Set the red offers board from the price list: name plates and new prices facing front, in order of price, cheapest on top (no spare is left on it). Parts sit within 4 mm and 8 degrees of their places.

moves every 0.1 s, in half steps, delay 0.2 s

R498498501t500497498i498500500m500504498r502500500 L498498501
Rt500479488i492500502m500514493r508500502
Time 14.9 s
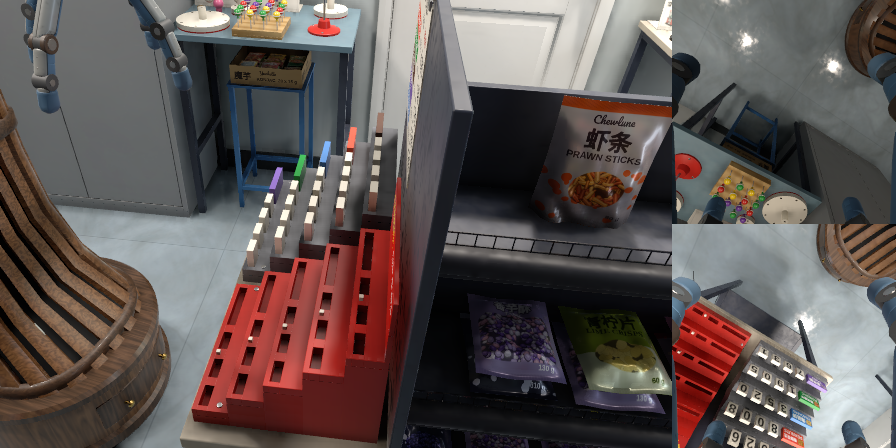C539 R428573416500600500528500596196t500390679i609500679m500609679r391500679e363514336 L450568613500600500472500404196t500610679i610500679m500390679r390500679e445508510

Rt500476485i481500505m500515492r519500505
Rt500476484i481500505m500515492r519500505
Rt500486489i481500503m500514491r519500503
Ri481500502m500513491r519500502
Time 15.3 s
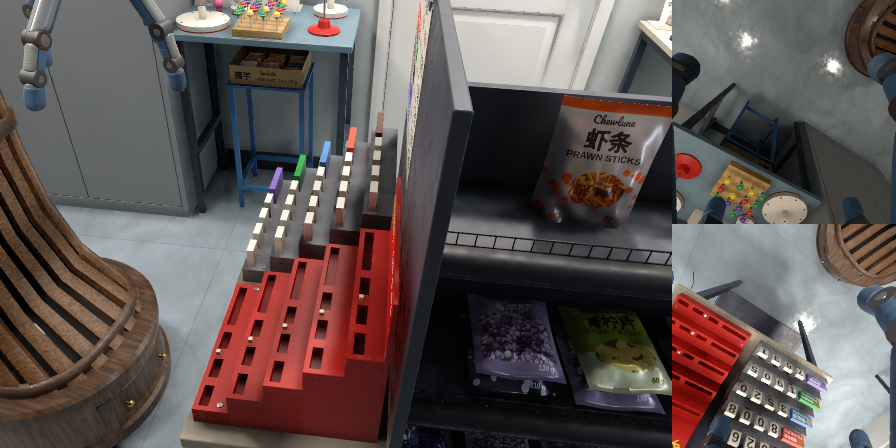C539 R428572416500600500528500596196t500365664i593500683m500625671r407500683e363514336 L450568613500600500472500404196t500610679i610500679m500390679r390500679e445508510

Rt500498498i481500501m500511491r519500501
Ri481500501m500507495r519500501
Ri481500499r519500499
Ri481500498m500502499r516500498
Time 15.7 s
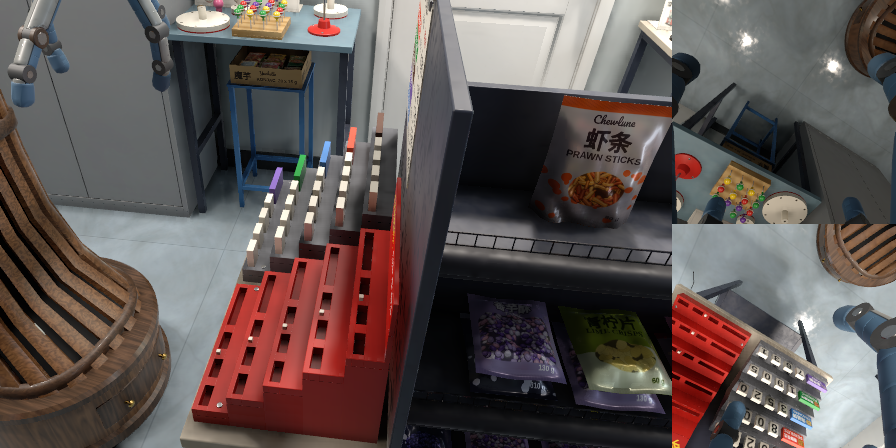C539 R428572416500600500528500596196t500359658i573500685m500638662r427500685e363514336 L450568613500600500472500404196t500610679i610500679m500390679r390500679e445508510

Ri482500498r512500498
Ri482500496r509500497
Ri483500496r507500497
Ri484500496r506500497
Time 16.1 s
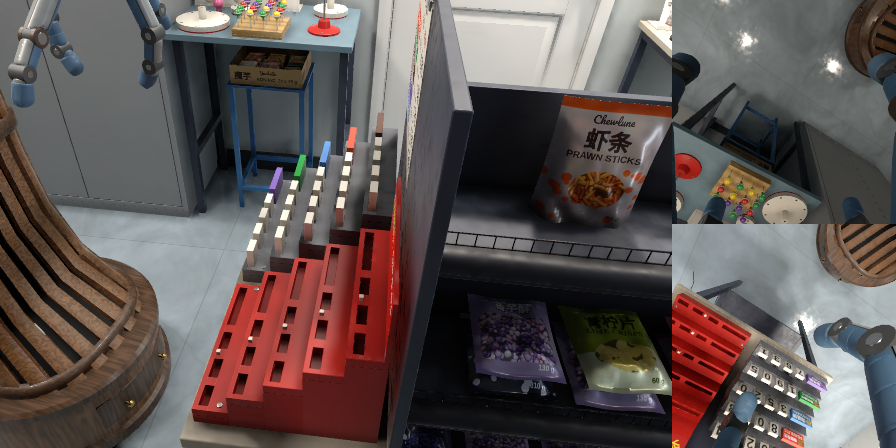C539 R428572416500600500528500596196t500359658i547500683m500640660r448500683e363514336 L450568613500600500472500404196t500610679i610500679m500390679r390500679e445508510

Ri487500497r505500497
R496498501i487500497
R494498502i488500496r502500499
Ri488500496 L496500501
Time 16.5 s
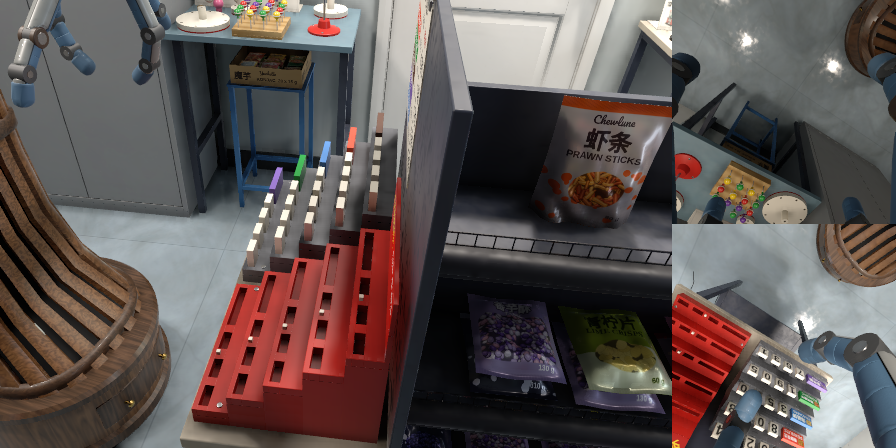C539 R428572416500600500528500596196t500359658i529500678m500640660r455500679e363514336 L450568613500600500472500404196t500610679i610500679m500390679r390500679e445508510

Ri488500496
Ri489500496
Ri489500495
R501500502499500498500i489500495
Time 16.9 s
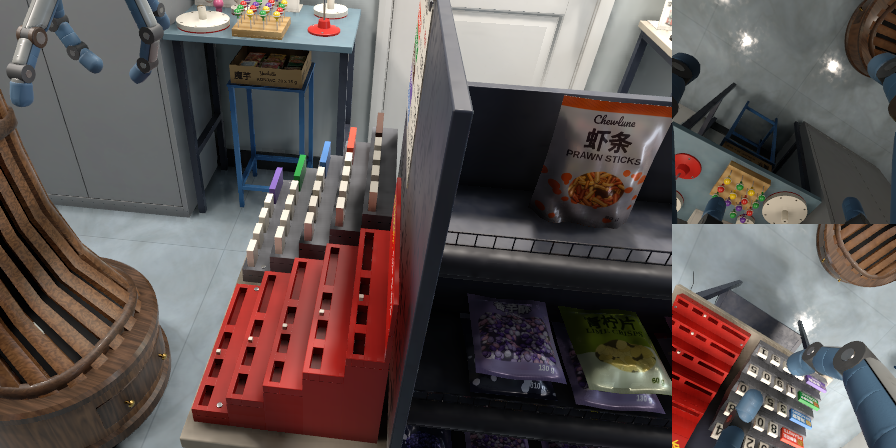C539 R428572416500600500528500596196t500359658i514500673m500640660r455500679e363514336 L450568613500600500472500404196t500610679i610500679m500390679r390500679e445508510

R511506507498498494500i489500495
R521516511498496488500i489500495
R537526519498496482500i489500494
R549536523496494478500i489500493
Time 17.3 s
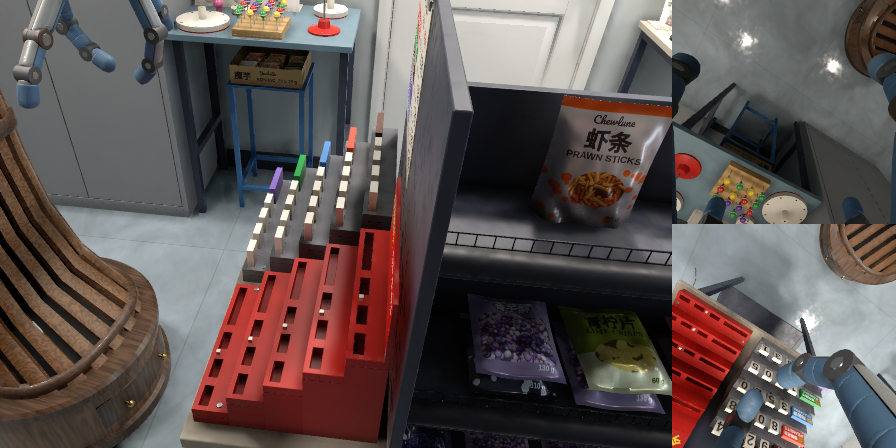C539 R431574417504600499526500596196t500359658i501500667m500640660r455500679e364515336 L450568613500600500472500404196t500610679i610500679m500390679r390500679e445508510

R561542527494492472500
R567546531495490468500e530526517
R569548532494490466500e530530517
R569548532493490464500e530536519
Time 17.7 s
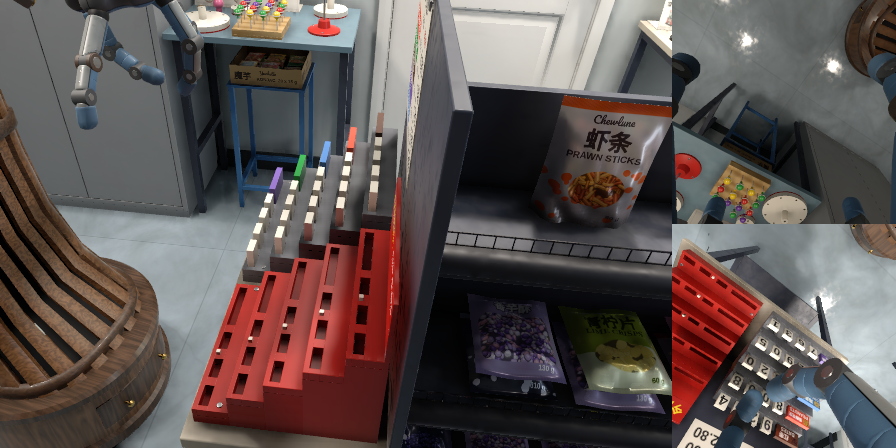C539 R445584422522597496521499598196t500359658i490500661m500640660r455500679e370520339 L450568613500600500472500404196t500610679i610500679m500390679r390500679e445508510

R569548532493492464500e527538516
R567548531496492465500e526542518 Le499506498
R561544527495492470500
R553536523496492472500
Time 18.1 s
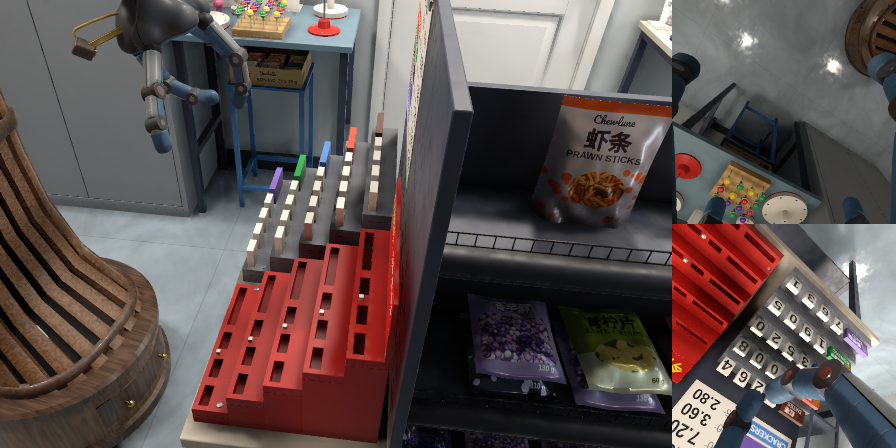C539 R462594429545589494514499599196t500359658i490500661m500640660r455500679e376527344 L450568613500600500472500404196t500610679i610500679m500390679r390500679e444508510

R538528518496494478500
R524520513498496484500
R510508505
R503502501
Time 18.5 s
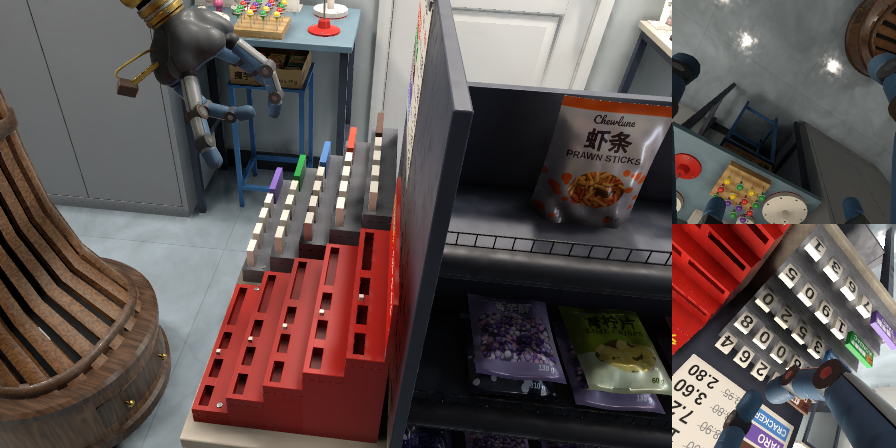C539 R472601433559581494509500600196t500359658i490500661m500640660r455500679e380534346 L450568613500600500472500404196t500610679i610500679m500390679r390500679e444508510

hold
hold
R498506507
R502514516
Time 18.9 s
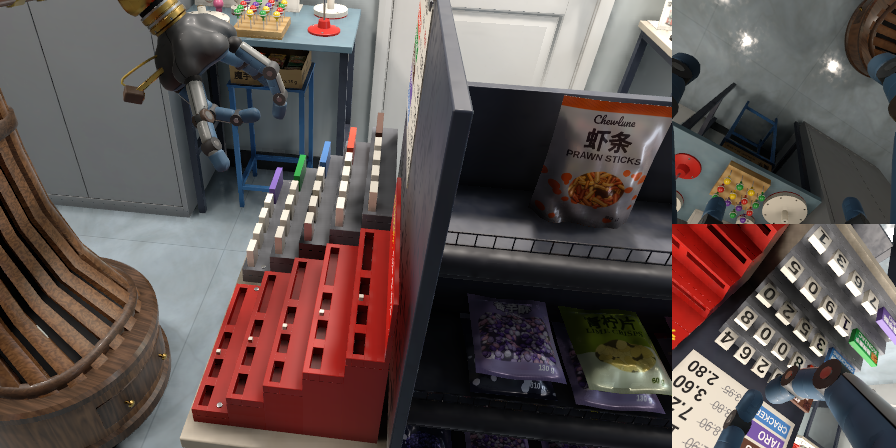C539 R472601434560580494509500600196t500359658i490500661m500640660r455500679e380535347 L450568613500600500472500404196t500610679i610500679m500390679r390500679e444508510

R504524528
R505532537
R509542548e538526541
R510550558
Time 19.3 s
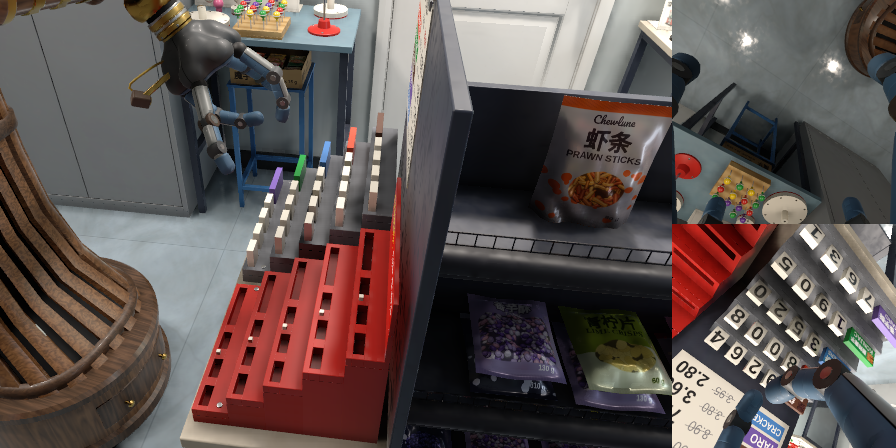C539 R473607439560580495509500600196t500359658i490500661m500640660r455500679e384539351 L450568613500600500472500404196t500610679i610500679m500390679r390500679e444508510

R511558566
R513564570
R513564572
R513564570e539542565
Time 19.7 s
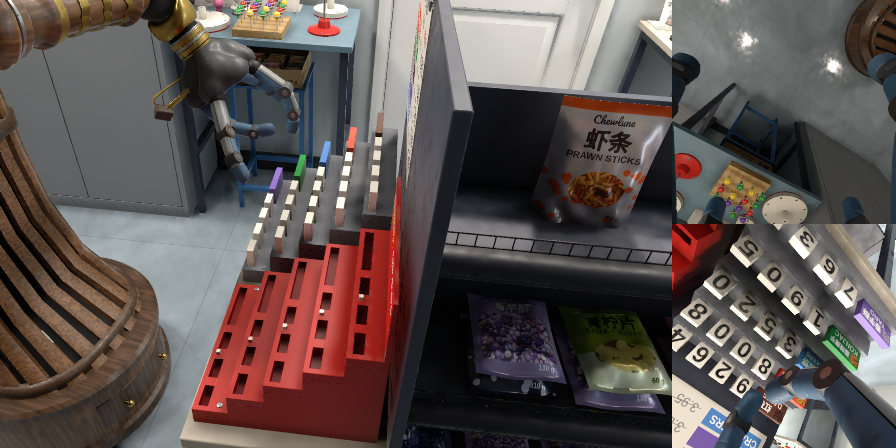C539 R477619453559580494509500600196t500359658i490500661m500640660r455500679e394547363 L450568613500600500472500404196t500610679i610500679m500390679r390500679e445508510

R513564570e535540566
R511564564e528544564
R509566548e517546551
R508568527e507544536
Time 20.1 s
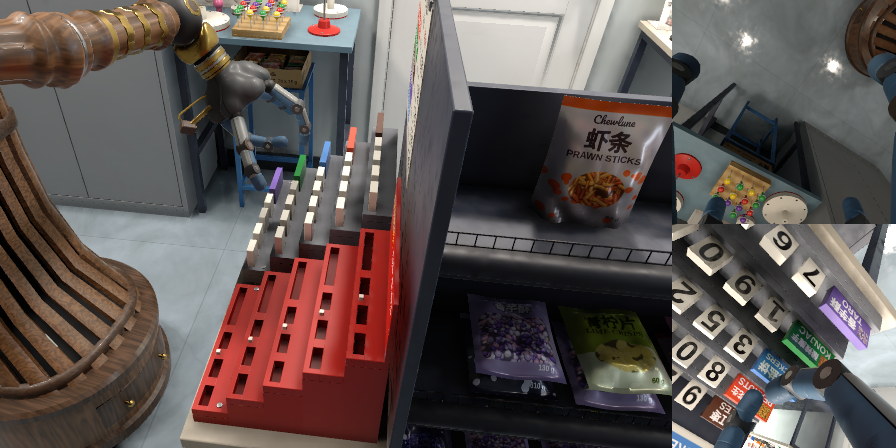C539 R480634468559580494510500600196t500359658i490500661m500640660r455500679e401557377 L450568613500600500472500404196t500610679i610500679m500390679r390500679e445508510

R507560508501498497500e499536520
R504548501
R503534497
R503522497
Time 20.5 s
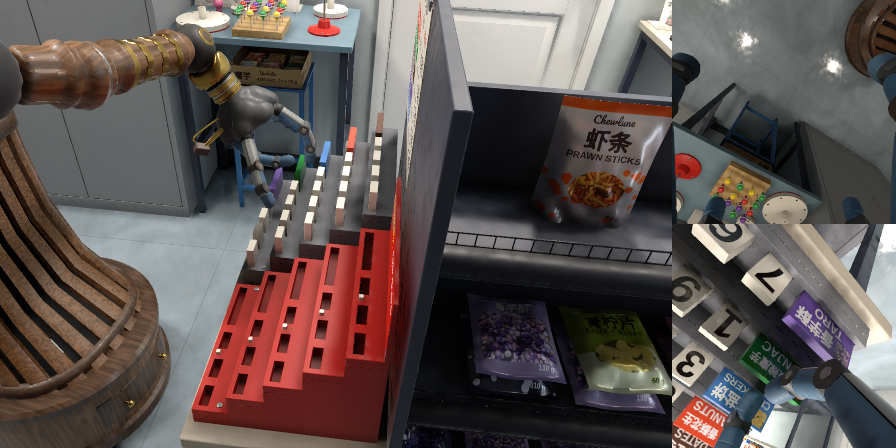C539 R482648472560580494509500600196t500359658i490500661m500640660r455500679e402564383 L450568613500600500472500404196t500610679i610500679m500390679r390500679e444508510

R503508497
L497498499
R497498499
hold
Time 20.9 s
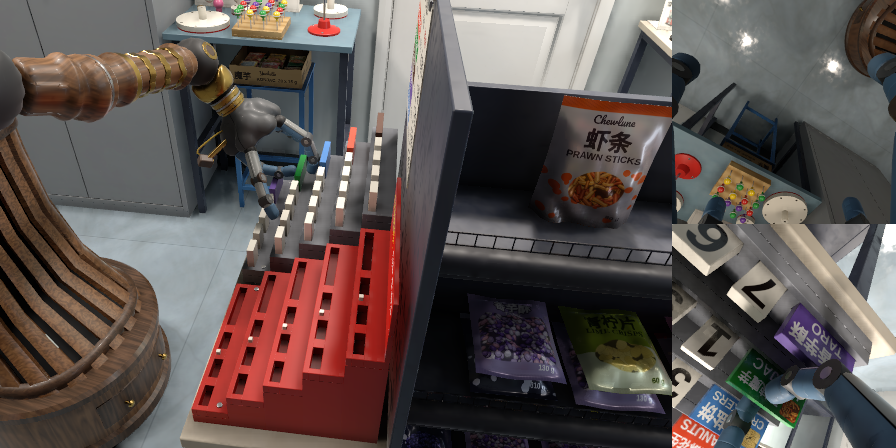C539 R483651472560580495509500600196t500359658i490500661m500640660r455500679e401566383 L450568613500600500472500404196t500610679i610500679m500390679r390500679e445508510

hold
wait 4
Rr504500501
hold
Rr504500501
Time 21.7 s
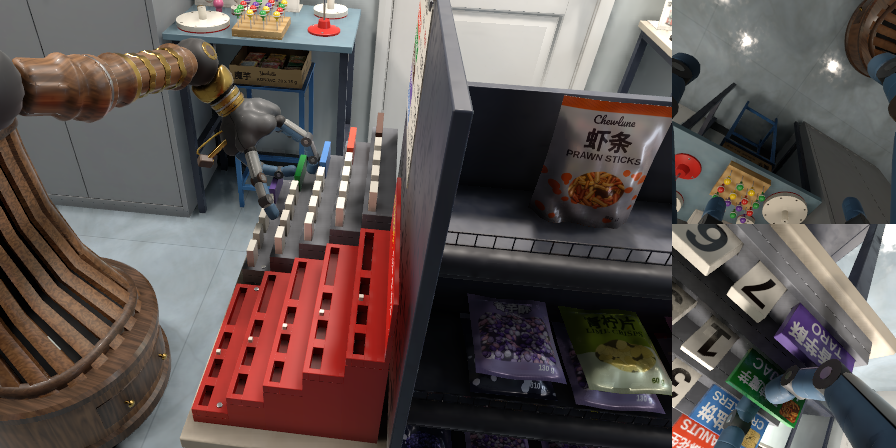C539 R483651472560580495509500600196t500359658i490500661m500640660r456500679e401566383 L450568613500600500472500404196t500610679i610500679m500390679r390500679e445508510

Rr504500501
Rr504500501
Rr504500501
Rr504500501
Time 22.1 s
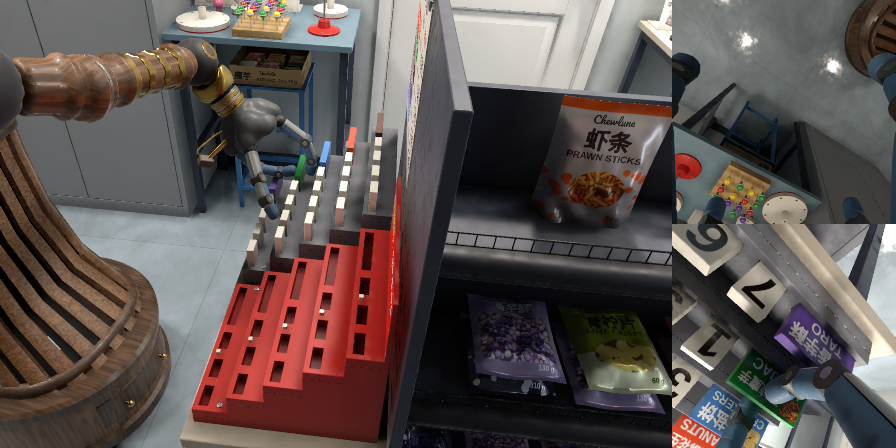C539 R483651472560580495509500600196t500359658i490500661m500640660r461500680e401566383 L450568613500600500472500404196t500610679i610500679m500390679r390500679e445508510

Rr504500501
Rr504500501
Rr504500500
Rr504500500
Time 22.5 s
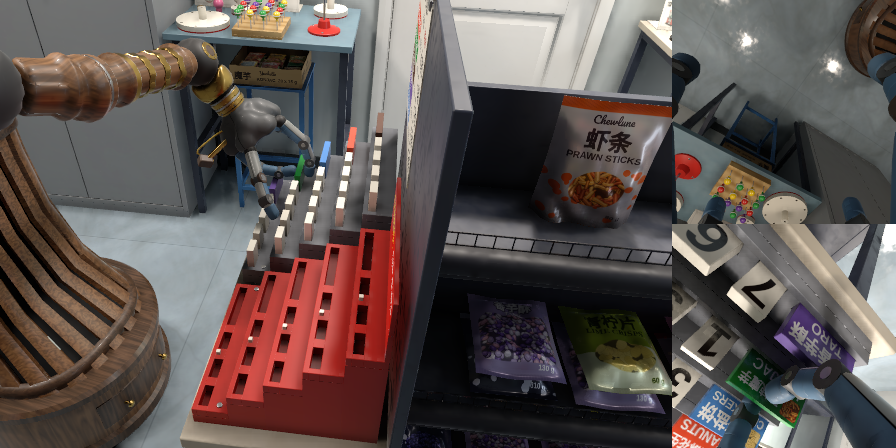C539 R483651472560580495509500600196t500359658i490500661m500640660r465500682e401566383 L450568613500600500472500404196t500610679i610500679m500390679r390500679e445508510

Rr504500500
R497496497r504500500
R497488497r504500500
R497478499i499500499r504500500
R496462499
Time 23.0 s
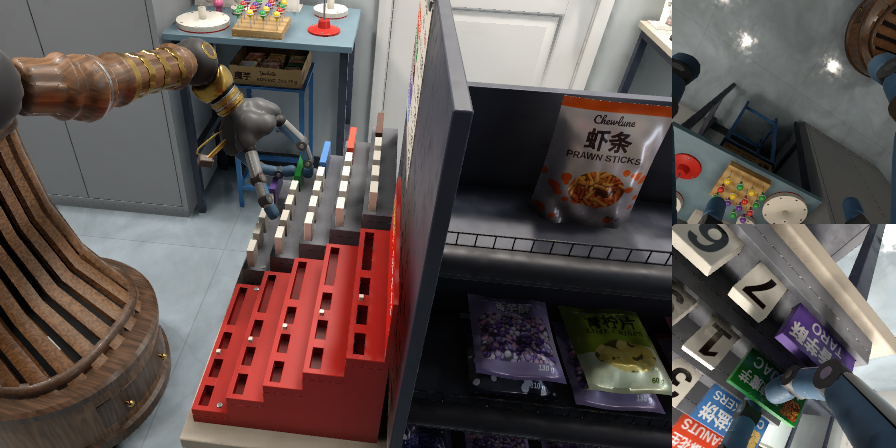C539 R483650472560580495509500600196t500359658i490500661m500640660r468500683e401566383 L450568613500600500472500404196t500610679i610500679m500390679r390500679e445508510

R493446498i498500498r504500500e509468495
R493432492i497500498
R494424483
R506432453
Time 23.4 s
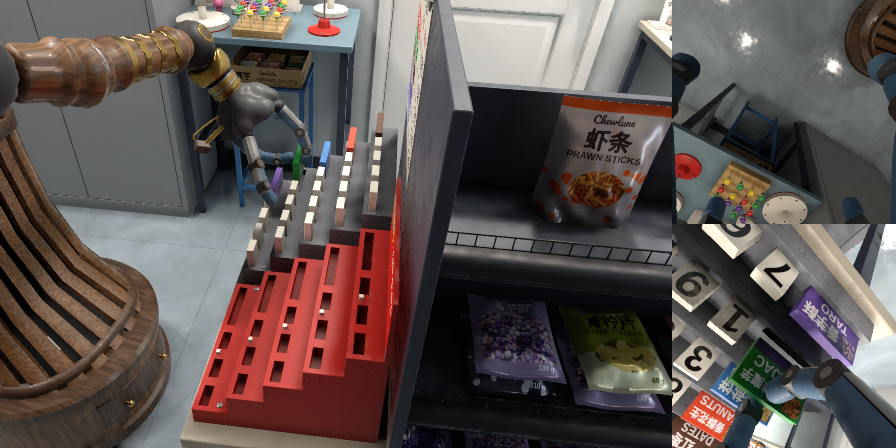C539 R482639471560580495509500600196t500359658i490500661m500640660r469500684e402560380 L450568613500600500472500404196t500610679i610500679m500390679r390500679e445508510

R521446422
R529458404e469464439
R532464401e468462441
R533468403e468466448
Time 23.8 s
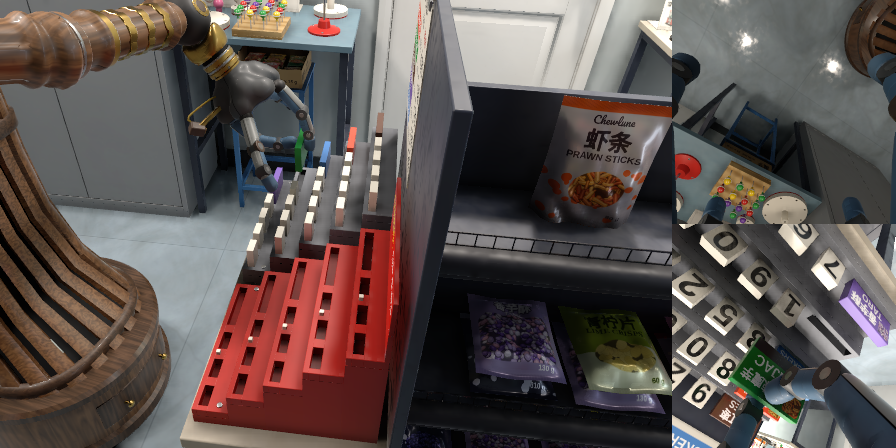C539 R485628460560580495509500600196t500359658i489500660m500640660r469500685e399554372 L450568613500600500472500404196t500610679i610500679m500390679r390500679e445508510

R533466403
R533464403
R533466403
R532466401e470472464
